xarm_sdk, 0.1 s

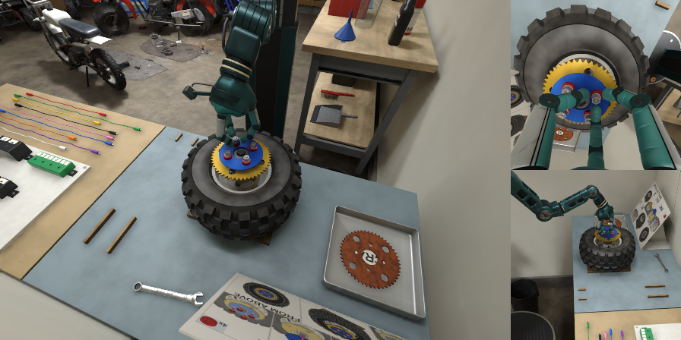R 596 38 220, -1 0 -100, -93 36 1, 24, tips 0 -20 152, 18 10 152, -17 10 152. Base. Camera 1009 177 615, -62 -13 -77, -22 98 1
arm.set_servo_cartesian([596.2, 37.7, 220.2, 179.7, -0.4, -110.9])
arm.set_gripper_position(137)
arm.move_thumb(0.0, -20.5, 152.3)
arm.move_index(17.7, 10.2, 152.3)
arm.move_middle(-17.1, 9.9, 152.0)
base.move(0.0, 0.0, 0.0)

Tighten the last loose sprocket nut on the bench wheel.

arm.set_servo_cartesian([596.3, 37.8, 220.1, 179.9, 0.1, -98.4])
arm.set_gripper_position(141)
arm.move_thumb(0.0, -21.1, 152.3)
arm.move_index(17.7, 10.5, 152.4)
arm.move_middle(-17.2, 10.0, 151.9)
